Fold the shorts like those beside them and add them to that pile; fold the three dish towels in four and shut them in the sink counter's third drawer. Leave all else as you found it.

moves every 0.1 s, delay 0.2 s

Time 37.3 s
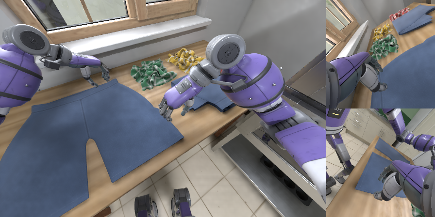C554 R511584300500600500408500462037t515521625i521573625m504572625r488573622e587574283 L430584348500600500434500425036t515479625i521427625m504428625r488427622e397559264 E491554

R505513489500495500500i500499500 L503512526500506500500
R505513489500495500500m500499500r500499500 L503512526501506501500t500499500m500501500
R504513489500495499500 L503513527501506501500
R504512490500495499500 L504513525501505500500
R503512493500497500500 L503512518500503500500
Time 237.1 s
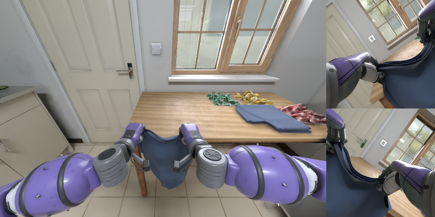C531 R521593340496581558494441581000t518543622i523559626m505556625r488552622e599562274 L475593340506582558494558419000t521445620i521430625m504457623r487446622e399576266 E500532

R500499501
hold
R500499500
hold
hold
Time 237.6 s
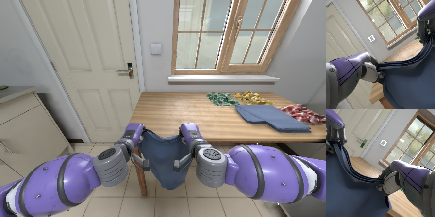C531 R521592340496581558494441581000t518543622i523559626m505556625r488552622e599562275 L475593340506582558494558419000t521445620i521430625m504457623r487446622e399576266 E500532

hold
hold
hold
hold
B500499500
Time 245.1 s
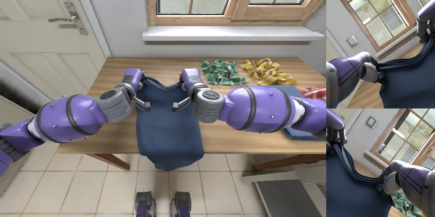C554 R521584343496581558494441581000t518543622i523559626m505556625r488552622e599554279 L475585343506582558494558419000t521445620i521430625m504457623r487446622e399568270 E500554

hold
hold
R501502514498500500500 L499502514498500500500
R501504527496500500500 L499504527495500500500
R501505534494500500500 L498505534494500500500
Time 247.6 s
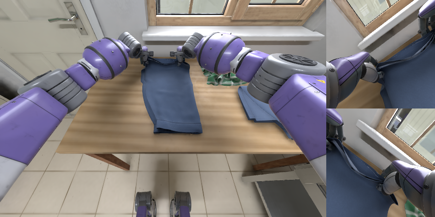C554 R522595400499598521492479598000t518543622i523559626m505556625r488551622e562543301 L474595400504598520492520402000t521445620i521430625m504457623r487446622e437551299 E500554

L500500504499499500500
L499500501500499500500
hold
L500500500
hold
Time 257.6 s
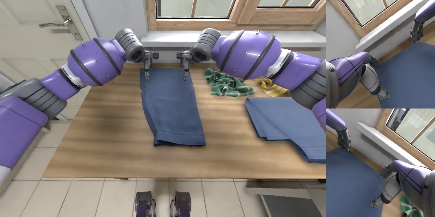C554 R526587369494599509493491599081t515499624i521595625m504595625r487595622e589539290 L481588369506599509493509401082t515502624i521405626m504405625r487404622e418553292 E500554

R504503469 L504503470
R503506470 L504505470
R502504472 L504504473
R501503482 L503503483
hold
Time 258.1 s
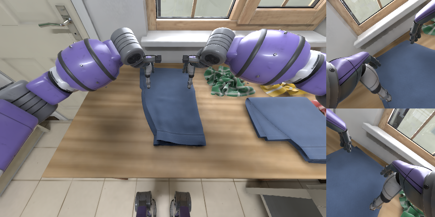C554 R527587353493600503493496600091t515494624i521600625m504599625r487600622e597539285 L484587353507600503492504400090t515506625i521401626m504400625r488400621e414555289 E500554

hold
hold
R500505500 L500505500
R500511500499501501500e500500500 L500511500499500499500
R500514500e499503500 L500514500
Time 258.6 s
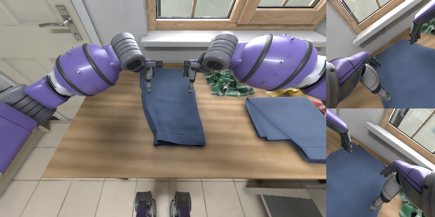C554 R528587350493600503493497600091t515494624i521600625m504599625r487600622e598540284 L484587350507600502492503400090t515506625i521401626m504400625r488400621e414556289 E500554

R500514501499501501500 L500514500499499499500
R500514500 L500514500
R500513500 L500514500499499500500
R500511500 L501512500
R500508500499501500500 L501508500
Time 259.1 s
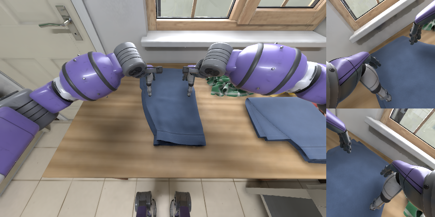C554 R528595350492600501494498600091t515494624i521600625m504599625r487600622e597543284 L484595350508600501493501400090t515506625i521401626m504400625r488400621e414560287 E500554

R500507500 L500506500
R500506500500500500500 L500505500
L500504500
R500501500
hold
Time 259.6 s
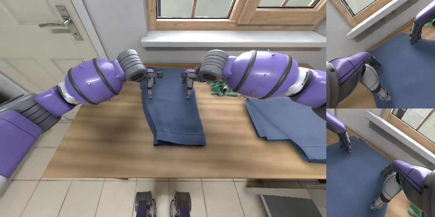C554 R528599350492600501495499600091t515494624i521600625m504599625r487600622e597544284 L485599350508600500494501400090t515506625i521401626m504400625r488400621e414561287 E500554

hold
R500502500 L500501500
R500503500 L500503500
R500504500 L500504500e498499500
R500504500 L500504500
R500504500 L500504500
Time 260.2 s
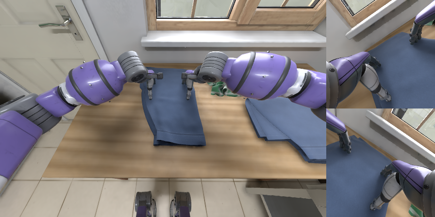C554 R528600350492600501495499600091t515494624i521600625m504599625r487600622e597545284 L485600350508600500494501400090t515506625i521401626m504400625r488400621e414561287 E500554

R500504500 L500504500
hold
hold
hold
Rt500503501i500498500m500499500r500495500 Lt500497501i500501500m500501500r500504500
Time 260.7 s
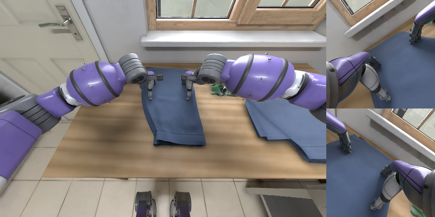C554 R527601350492600501495499600091t515494624i521600625m504600625r487600622e597546284 L485601350508600501494501400090t515506625i521401626m504400625r488400621e414561287 E500554

Rt501511502i500494501m500497500r500494500 Lt500488502i499506501m500504500r500505500
R500502500t501522502i500489502m500494500 Lt501477502i499512502m500507500
R500502500500500500500t501532500i499484502m500490500 Lt501468500i499517502m500510500
Rt501528499i499486501r500498500 L500502500500500500500t501473499i500514501r499502500
Rt501522497i500489499m500492500r500497500 Lt501480497i500510499m500507500r499504500
Rt501521493i500482496m500483499r500492500 L500503501501500500500t501480492i500519495m500519498r500507500
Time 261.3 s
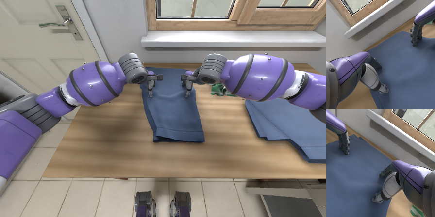C554 R527601350492600501495499600049t516523626i520582627m504591625r488593622e597546284 L485601350508600501494501400047t516476626i520418628m504409625r487406621e414561287 E500554

R500503500501500500500t500513495i500487497m500484499r500491500 Lt501489495i500512497m500517499r500509501
Rt500499499i500496499m500492500r500495500 Lt500502499i500504499m500508500r500505501
Rt499488502i500503500m500497500r500492500 Lt499513503i500496501m500502501r500508500
Rt499477503i501512501m500505501r500498500 Lt498523503i501488501m500495501r500503500
Rt499485503i501505501m500498501r500492500 Lt499514502i501495500m500501500r500508500
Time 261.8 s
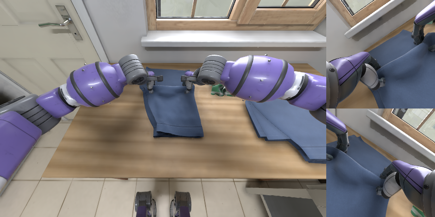C554 R527601350492600502495497600031t516529623i520572625m504577625r488582622e597546284 L485601350508600502494502400031t516471623i520428625m504423625r487417622e414562286 E500554

Rt499483501i501509500m500504501r500501500 Lt499517501i500492500m500496500r500501500
Ri500504500m500501501r500499500 L499502500500500500500t500510501i500499500m500498501r500502500
R501502500500500500500t500485500i500507500m500507500r500505500 Lt500515500i500494500m500492501r500495500
Rt500491500i500501500m500504500r500501500 Lt500509500i500498500m500495501r500498500
Rm500505500r500501500 Li500498500m500495500r500498500
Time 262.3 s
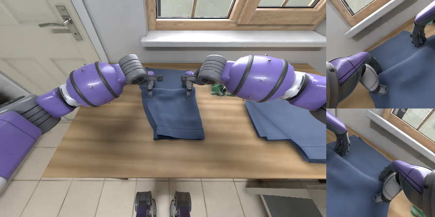C554 R527601350491600502495497600060t515508624i521583625m504581625r488582622e597546284 L485601350508600502494502400057t515491624i521419625m504419625r487418622e414562286 E500554

Rt500501500i500497500m500499500r500498500 L500502500501500500500t500498500i500502500m500501500r500502500
Rt500505500m500498500 Lt500495500
R500502500501500500500t500506500i500496500m500496500r500497500 Lt500494500i500503500m500504500r500504500
L500503500t500494500
R500503500t500506500i500496500m500495500r500496500 Lt500494500i500504500m500505500r500504500
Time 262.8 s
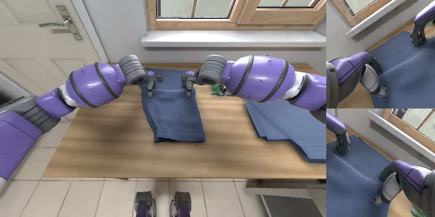C554 R527601350491600503495497600057t515508624i521580625m504581625r488580622e597546283 L485601350508600503494503400057t515492624i521420625m504419625r487420622e414562286 E500554

hold
Rt500505500 Lt500494500
Rt500505500
Rt500505500 Lt500494500
Rt500501500m500500501r500499500
Rt501512499i500493499m500497499r500494500 Lt501491499i500505499m500503499r500506500
Rt501522497i499488498m500493499 Lt501483498i500510499m500506499
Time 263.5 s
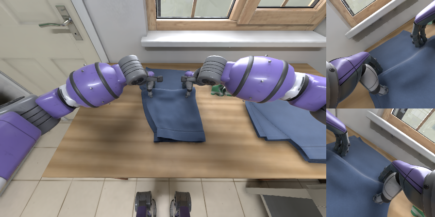C554 R527601350491600503495496600049t515513624i521576625m504577625r488577622e597546283 L485601350508600503494503400048t515487624i521424625m504423625r487423622e414562286 E500554

Rt502525495i499486497m500492498r500495500 Lt502478496i500512498m500507498r500506500
Rt501515497i500491499m500493499r500495500 Lt501484498m500506500r500505500
Rt500503500i500497500m500494500r500494500 Lt500495500i500504500m500505500r500506500
Rt499496502i500500501r500493500 Lt499503502i500501501m500504501r500506500
Rt499495502 Lt499504501i500500501m500504500r500506500
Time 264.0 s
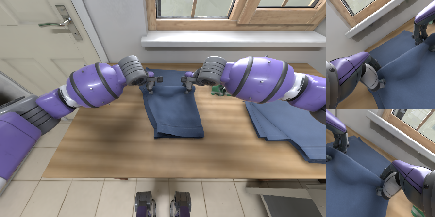C554 R527601350491600503495496600017t516534621i521563624m504570624r488568622e597546283 L485601350508600503494503400020t516468622i521436624m504430624r487432622e414562286 E500554

Rt499496501i500500501m500497500r500495500 Lm500504500r500505499
Rt499496501i500500501 Lt499503501r500504499
Rt499496501r500497499 Lt500504501
R501502499 Li500500501r500502500
Rr500498499
Rt500497501r500498500 Lt500503501
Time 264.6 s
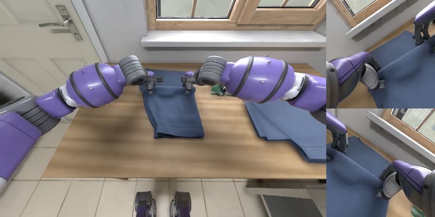C554 R527601350491600504495496600022t515529623i521563625m504567625r488561622e597546283 L485601350508600503494504400022t516472623i521436625m504433625r487439621e414562286 E500554

Rm500498501 Lm500502500r500501500
Lr500501500
Rt499497500i500503500m500500501r500501500 L500502500500500500500t499504500i500498500m500501500r500498500
R500503499500500500500t499498501m500501500r500504500 Lt499503501i500497500m500500501r500495500
Rt499494501i500509501m500506500r500509500 L500502499501500500500t499506501i500492500m500495500r500491500
R500503499501500500500t500498501i500504501m500502500 Lt500502501i500496500m500498500
Rt500495500i500504500m500504500r500507500 L500503500501500500500t500504501i500496500m500496500r500494500
Rt500497500i500499500m500501500r500501500 L500503500t500503500i500501500m500499500r500499500
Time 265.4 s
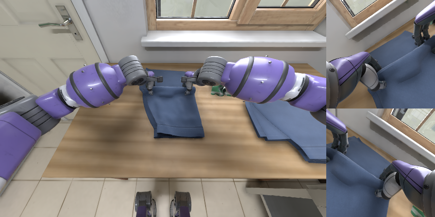C554 R527601350491600504495495600028t515526624i521569625m504569625r487567622e597546283 L485601350508600504494505400027t515474624i521431625m504431625r487433622e413562286 E500554

hold
R501503500501500500500t500499501m500499500r500498500 L499503500501500499500t500501500m500501500r500502500
Rt500501500i500498499r500495500 Lt500499500r500505500
R500503499501501500500t500510498i500494498m500497499r500495500 L500503500501500500500t501489498i500506498m500503499
Rt501520494i500488497m500494498 L500503500t502480494i500511497m500505498
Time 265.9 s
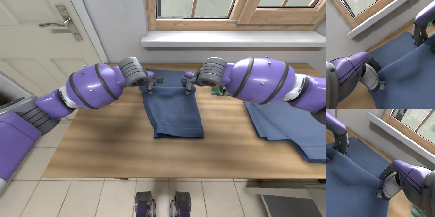C554 R527601350491599506495494600028t516526624i521569626m504569625r487569622e598547283 L485601350509599506493506400028t515474624i521431625m504430625r487431622e413562285 E500554

R501503500501500500500t502526491i500485496m500492498r500498500 L500503500501500500500t503473491i499515496m500508498
Rt502521492i500488496m500493498r500497500 Lr500502500
R501502500501500500500i500489496m500493498 L500501500501500500500i500510497m500506499r500503500
Rt502516493i499489496m500494498r500496499 Lt501486494i500511497m500506499r500504500
Ri499488496m500494498 L499502500501500500500t501485494i500512497m500506499r500504500
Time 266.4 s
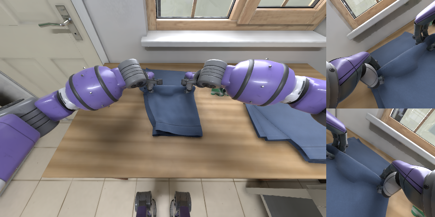C554 R527601350491599507495492600007t516541621i521560623m504564624r487564622e598547282 L485601350509599507493508401004t516457620i520439624m504436624r487436622e413563285 E500554

Rt501517493m501494499r500496499 Li499512496r500504500
R500502500500500500500i500487496m501494499 Lt502484493i499513495m500506498r500504500
Rt502518493m500493499r500496500 Lt502483492i499514495m501507498
Rt502518492i500486495m500493498 Lt502482492
Rt502519492m500493498r500496500 L500502500
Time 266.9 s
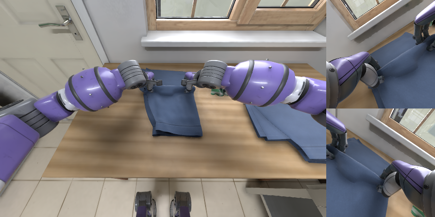C554 R527601350491599509495491599005t517541621i521560624m504562624r487561622e598547282 L485601350509599509493509401002t517457621i520440624m504440624r487441622e412563285 E500554

Ri499485495m500492497r501496499 Li500515495r500502499
Rt501520491 Lt502481492m500507498r500503499
R501502500r500496499 L500502500
Rr500496499 Lt501481491i499516494m500507497
Ri499485494 Lt501480491m500508497r500503500
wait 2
Lt501480490i498517494
hold
R500500500 L500500500
R500495499e501494501 L500495499t502479490m500508497
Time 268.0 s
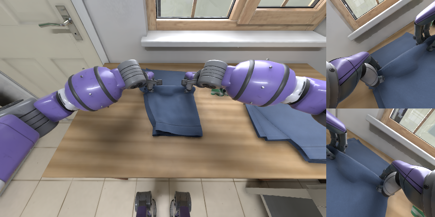C554 R527601350491599508495491599005t517540622i521559625m503561624r487559622e598547282 L485601350509599509493509401002t516457622i520440625m504440625r487444622e412563285 E500554

R501490498 L500490498i500518493
R501487498i499484494 L500486498r501502499
R500485499t502521491m501493498 L500486498m501508496
R500486499r500497499 L500486499
R500486498 L500486499t502478489r500502500
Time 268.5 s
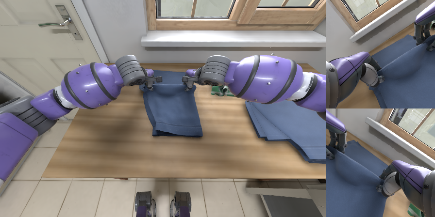C554 R527596349491599508495491599004t517541622i521559625m504560624r487558622e599544282 L485596349509599508493509401002t516457622i520440625m504441625r488445622e412561285 E500554

R500485498t502522490i499483494m501492497r500496499 L500486498
R500484498 L500484498499499500500
R500483498498500500500 L500482498498499500500e499488505
R500481497497500499500i500482493m500492497 L500481497497500500500
R500479496497500499500t502523489 L500479496496500501500
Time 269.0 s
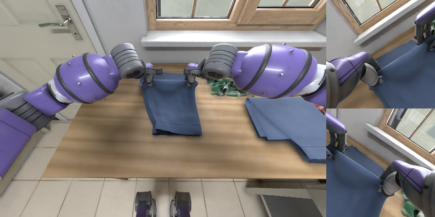C554 R527587348491599507495493600004t517541622i520559625m505559625r487556622e600541282 L485587348509599507494507400002t516457622i520440625m504441625r487446622e412557287 E500554

R500479496496500500500r501497500e500486502 L500479496496500501500
R501479496496500500500 L500479496496500500500
R500479496496500500500t502524489 L500480496496500500500
R500480496496500500500r500497499 L500479496497500500500
R500482497497500500500 L500482497497500500500
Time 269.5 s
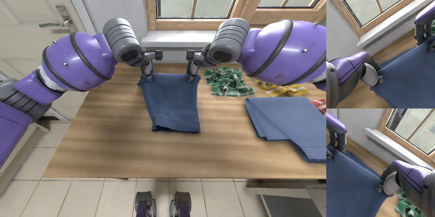C554 R527576345491600500495500600003t517540623i520559625m504558625r487556623e599535283 L485576345508600500494500400002t516457622i520440625m504441625r487446622e413551290 E500554

Ri500482493 L500490498
R500497500
hold
Rm500492497
hold
hold
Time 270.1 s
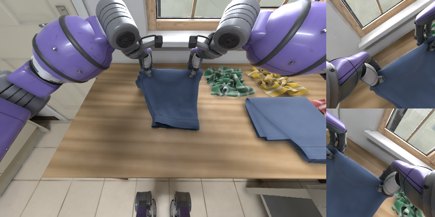C554 R527572344492600498495502600003t517540623i520559625m503558625r487555623e599533284 L485573344508600498494498400002t516457622i520440625m504441625r487446622e414549291 E500554

Rt502525489m501492496r501497499
R500496499 L500496499
R500486495 L500486496
R500476492t502525488i500481492m500491496r500497499 L500477492
R500472491 L499473490
R500474491e501485499 L500473491
R500473491m501491496 L500473492e502482505
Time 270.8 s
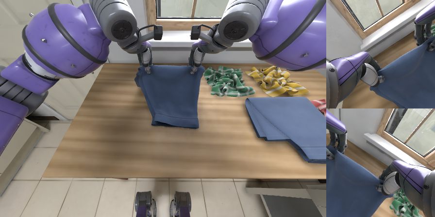C554 R527564342491600498495501600003t518540623i523559626m503558625r487555623e600529283 L485565342509600498494498400002t516458622i520440625m504441625r487446622e414546292 E500554

R500473491 L500473491
R500473491 L499473491
R500474492 L500473492
R500476494 L500475494e500478502
R500477495 L500477495e496474500
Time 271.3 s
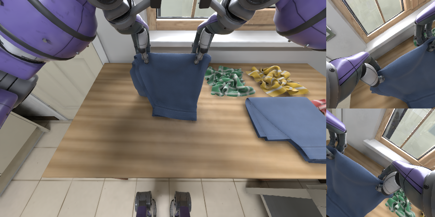C554 R527549337492600498495501600003t519540623i524558626m504558625r487554623e600522283 L485549337509600498494498400002t516458622i520440625m504441625r487446622e415537294 E500554

R500477496 L500478496e496472499
R500477496 L500478496e498475499
R499477496 L500477496e500477499
R499477495 L500477495e499479498
R500478495 L500477495e500477498
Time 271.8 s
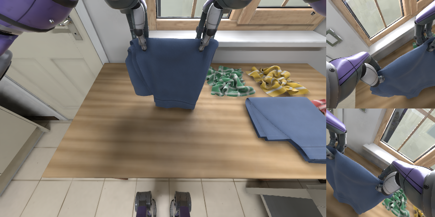C554 R527538335491600498495501600003t519540623i524558626m504558625r487554623e598516283 L485538335508600498494498400002t516458622i520440625m504441625r487446622e414524294 E500554

R500481496 L500481496m500508497
R500489498 L500489498
hold
R500500500
Li500518493
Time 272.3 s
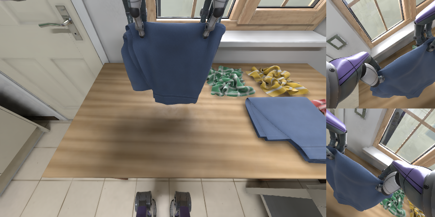C554 R527531333492600498495502600003t519540623i524558626m504558625r487554623e597513283 L485531333508600498494498400001t516458622i520440625m504442625r487446622e414517293 E500554

hold
hold
hold
hold
hold
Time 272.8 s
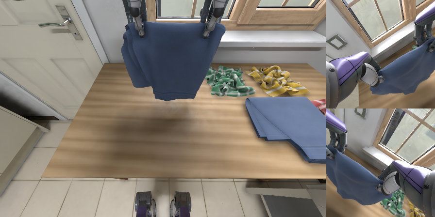C554 R527531333492600498495502600003t519540623i524558626m504558625r487554623e597513283 L485531333508600498494498400001t516458622i519441625m504442625r487446622e414517293 E500554

hold
hold
hold
hold
hold
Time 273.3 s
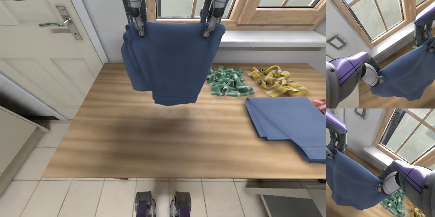C554 R527531333492600498495502600003t519540623i524558626m504558625r487554623e597513283 L485531333508600498494498400001t516458622i519441625m504442625r487446622e414517293 E500554

hold
hold
hold
E498499
E482493
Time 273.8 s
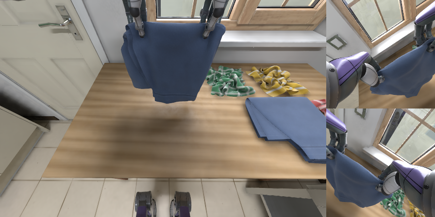C554 R527531333492600498495502600003t519540623i524558626m504558625r487554623e597513283 L485531333508600498494498400001t516458622i519441625m504442625r487446622e414517293 E500554

E453483
E418471
E387460
E367453
E359451
